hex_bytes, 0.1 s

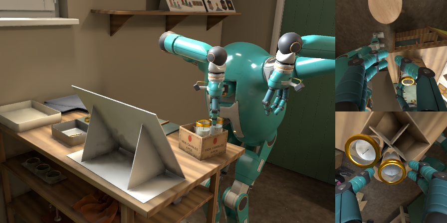R 195 400 1139, 4 100 1, 16 -2 99, 66, tips 0 -42 146, 12 41 146, -12 41 147. L 374 330 1036, -5 98 17, -81 6 -58, 12, tips 0 16 146, 12 -14 146, -12 -14 146. Base. Camera 546, 1 32 95, 100 -4 0

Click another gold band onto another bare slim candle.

85083070A8008008007708007F1800800800800800800800800800800800800800E76800800800800800800800800800800800800
